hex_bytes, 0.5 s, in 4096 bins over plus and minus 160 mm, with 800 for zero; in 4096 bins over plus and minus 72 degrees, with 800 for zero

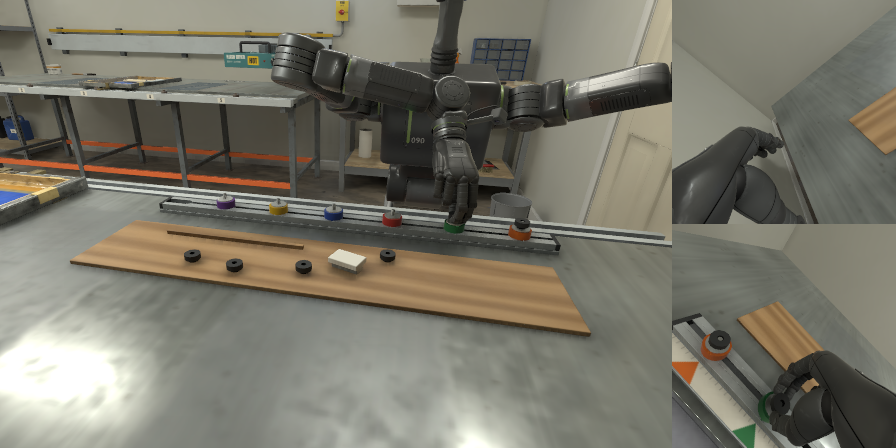R 237 290 681, 0 100 0, 3 0 -100, 19, tips 14 30 124, 24 63 125, 6 64 125, -10 40 61, -21 40 55. L 563 4 580, 0 100 0, 20 0 98, 96, tips 15 12 123, 21 -106 124, 4 -106 125, -13 -107 122, -28 -104 102. Base. Camera 337, 1 42 91, 100 -2 0

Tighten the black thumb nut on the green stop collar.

7F98108027F5804E11F5D80D8197F37F37F37F38037ED7F280280B7D07F78077DF7FC7FE802800800800000800800800800800800800800800800800800800800800800800800
